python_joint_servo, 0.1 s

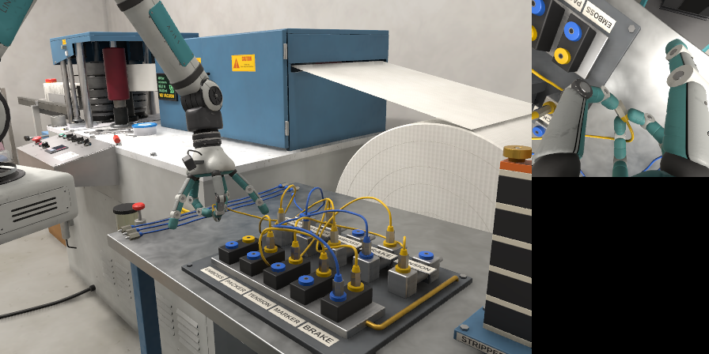R joints 20 24 124 -22 40 -53, 424 -193 865, -16 -20 -97, 60 76 -26, 20, tips 0 -18 132, 95 -31 142, 11 14 131, -11 14 132, -98 -32 141. Torso joints 654. Base. Camera -289 -756 1189, 82 50 -26, 51 -86 -3
arm.servo_j([0.342, 0.413, 2.161, -0.387, 0.691, -0.928])
arm.gripper.move(0.020)
arm.move_thumb(0.000, -0.018, 0.132)
arm.move_index(0.095, -0.031, 0.142)
arm.move_middle(0.011, 0.014, 0.131)
arm.move_ring(-0.011, 0.014, 0.132)
arm.move_little(-0.098, -0.032, 0.141)
torso.move(0.654)
base.move(0.000, 0.000, 0.000)

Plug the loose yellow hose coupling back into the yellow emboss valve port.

arm.servo_j([0.376, 0.304, 2.173, -0.282, 0.745, -1.034])
arm.gripper.move(0.006)
arm.move_thumb(0.000, -0.013, 0.128)
arm.move_index(0.091, -0.029, 0.145)
arm.move_middle(0.009, 0.012, 0.129)
arm.move_ring(-0.009, 0.012, 0.129)
arm.move_little(-0.092, -0.030, 0.144)
